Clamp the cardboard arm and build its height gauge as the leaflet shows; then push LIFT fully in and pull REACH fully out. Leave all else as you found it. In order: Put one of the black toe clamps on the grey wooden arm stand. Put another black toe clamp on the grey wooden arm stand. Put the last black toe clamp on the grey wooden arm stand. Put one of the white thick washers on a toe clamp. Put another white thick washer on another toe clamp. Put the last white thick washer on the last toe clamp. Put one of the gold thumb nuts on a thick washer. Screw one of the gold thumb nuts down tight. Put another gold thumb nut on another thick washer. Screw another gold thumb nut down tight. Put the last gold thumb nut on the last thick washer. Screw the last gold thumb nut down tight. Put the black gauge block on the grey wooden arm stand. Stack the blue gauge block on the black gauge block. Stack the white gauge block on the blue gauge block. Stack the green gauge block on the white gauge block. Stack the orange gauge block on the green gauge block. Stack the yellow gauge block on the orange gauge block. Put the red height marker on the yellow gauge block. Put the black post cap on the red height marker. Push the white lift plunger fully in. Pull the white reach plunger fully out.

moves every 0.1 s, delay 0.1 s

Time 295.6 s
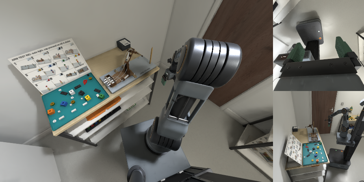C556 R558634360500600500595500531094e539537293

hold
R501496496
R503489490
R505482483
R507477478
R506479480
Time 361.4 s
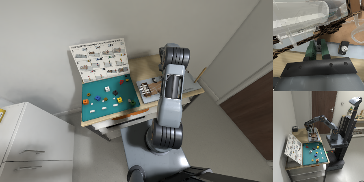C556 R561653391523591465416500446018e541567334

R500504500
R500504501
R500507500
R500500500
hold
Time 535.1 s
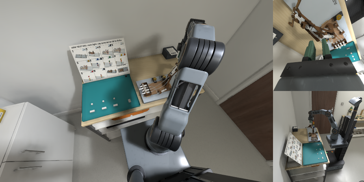C556 R571609390500600500488501401022e546546310

R440516507499468500500
R442518508500469500500
R442521508500469501500
R444523507500469501500
R444526507500468501500
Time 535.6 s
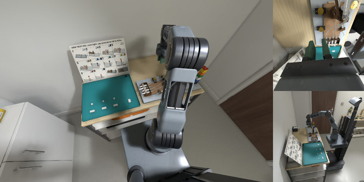C556 R540617393500600500545500411022e536546312

R445527507500468500500
R446529508500468500500
R447531508500467501500
R450532508500467501500
R451533508500466501500
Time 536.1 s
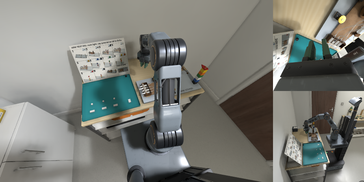C556 R511632396500600499588499452022e525551319

R452534508501465501500
R454535507501465501500
R456535507500468500500
R459534507500474500500
R468526506501483501500
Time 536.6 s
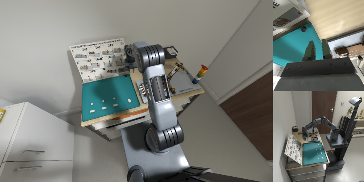C556 R486650399500600499599500512022e512563329

R478516505501491501500
R489507503
hold
hold
hold
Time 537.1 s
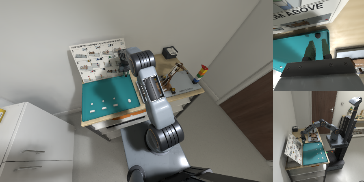C556 R475658401500600500596500529022e506571332

hold
R500511500
R500522500
R500526500
R500520500500500499500
R500511500
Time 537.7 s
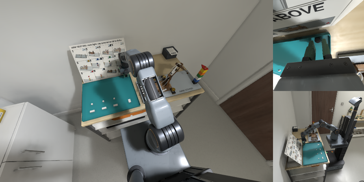C556 R475667401500600500596500529022e505575334

R500503500500500500500
R500500500
hold
R500500501500500500478
hold
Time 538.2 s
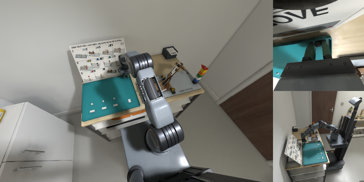C556 R475668401500600500596500529022e505576335

hold
hold
hold
hold
hold
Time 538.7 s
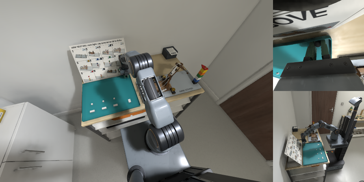C556 R475668401500600500596500529017e505576335

hold
R500490499
R501480499
R508476499
R518478498
R532473495
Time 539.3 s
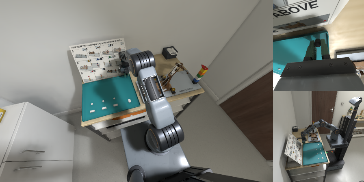C556 R477661401500600500596500529017e507572333

R542466493
R547462492
R550462492
R552462491
R553464491
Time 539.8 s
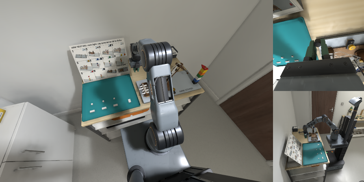C556 R500643398500600500596500529017e518557325

R555464491
R555466490
R555467490
R555469490
R557470490
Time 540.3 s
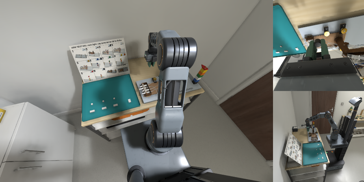C556 R529625393500600500596500529017e531547314

R558473490
R559474490
R560475490
R559479490
R561481490
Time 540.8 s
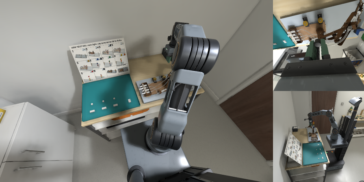C556 R560611388500600500596500529017e541544308

R561485491
R562489491
R563494491
R564499491500499500500
R563507493
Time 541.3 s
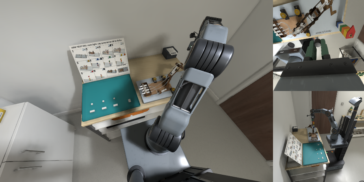C556 R593604384500600500596500529017e552547309

R560515495
R555523497
R547527499
R533525500
R521520501500500499500
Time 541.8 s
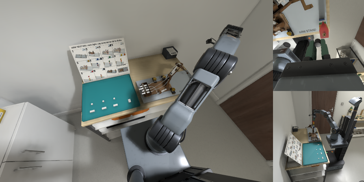C556 R621614383499600500595501530017e568559316

R509511501
hold
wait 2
R500500501
hold
R500501500
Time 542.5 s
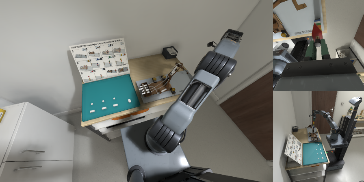C556 R625618383500600500595500530017e572563317

R500504500
R500506500
R500506500
R500506500
R500506500
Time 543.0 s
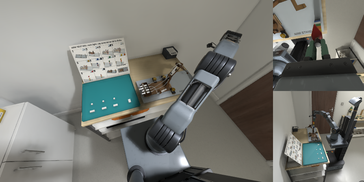C556 R625620383500600500595500530017e572563318

R500507500
R500506500
hold
hold
R501504501
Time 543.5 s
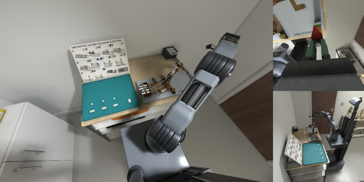C556 R625622383500600500595500530017e572563318

R501505501
R500507500
R500509500
hold
R501508501
R501506501
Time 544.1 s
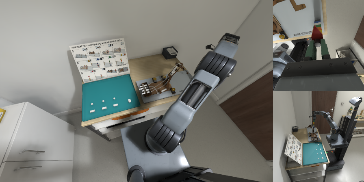C556 R625622383500600501595500530017e572563318

R501504501
R501502501
R501501501
hold
hold
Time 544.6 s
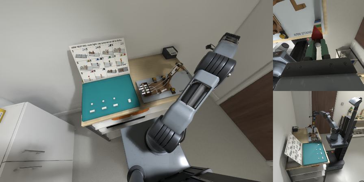C556 R624622383499600500595501530017e572563318

R500500500500500500500
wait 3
R500500500500500500515
R500500500500500500511
hold
hold
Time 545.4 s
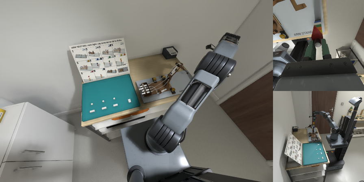C556 R624622383499600500595501530028e572563318

hold
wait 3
R500488500
R499477500500501500500
R489473496500505500500
R477477490500511500472
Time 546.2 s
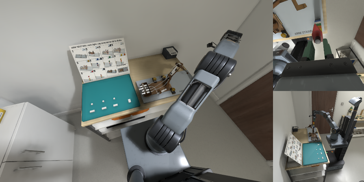C556 R624617383499600500596501530028e572563317

R460484484500519500500
R448492480500525500500
R442501479499526500500
R440507479499526500500
R439512481500525500500
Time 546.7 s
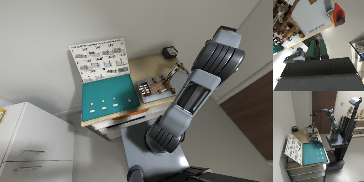C556 R603611374500600500600500495007e557546305

R439514482500525500500
R439517484500524501500
R439520486500524501500
R439524488500525501500
R441525491500525500500
